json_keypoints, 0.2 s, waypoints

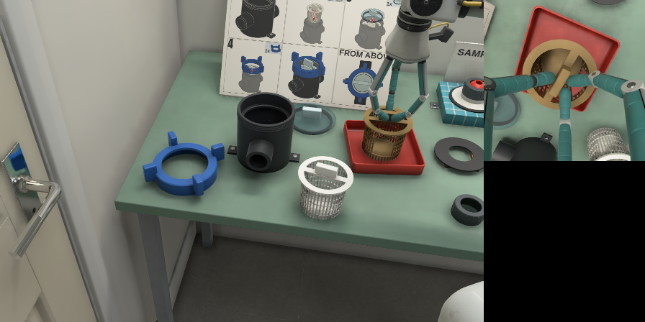R 622 -243 904, 1 -1 -100, -87 50 -1, 13, tips 0 -20 199, 9 5 197, -7 5 197. Camera -50 334 1518, 70 -26 -67, -34 -94 1
{"arm": {"points": [620.9, -241.6, 1023.9, 636.1, -251.0, 904.1, 607.2, -234.3, 903.7], "thumb": [0.0, -20.0, 198.8], "index": [9.0, 5.0, 197.2], "middle": [-7.4, 5.3, 197.2]}}

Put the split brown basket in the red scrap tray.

{"arm": {"points": [618.5, -236.7, 1049.0, 641.9, -250.0, 929.0, 595.0, -222.7, 929.1], "thumb": [0.0, -27.2, 199.3], "index": [19.2, 10.5, 198.6], "middle": [-18.5, 11.2, 198.6]}}
